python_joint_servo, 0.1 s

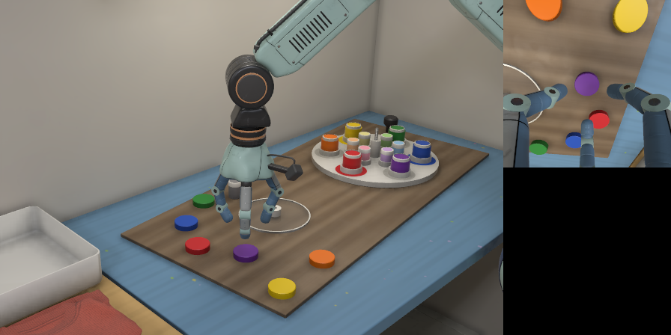R joints -40 35 91 -8 46 -22, 401 349 81, 0 1 -100, 39 92 1, 58, tips 0 -37 147, 32 19 147, -32 19 147. Torso joints 230. Base. Camera -228 1122 628, 57 -71 -41, -78 -63 1
arm.servo_j([-0.690, 0.610, 1.592, -0.147, 0.807, -0.391])
arm.gripper.move(0.058)
arm.move_thumb(0.000, -0.037, 0.147)
arm.move_index(0.032, 0.019, 0.147)
arm.move_middle(-0.032, 0.019, 0.147)
torso.move(0.230)
base.move(0.000, 0.000, 0.000)

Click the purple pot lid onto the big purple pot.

arm.servo_j([-0.686, 0.622, 1.594, -0.147, 0.791, -0.393])
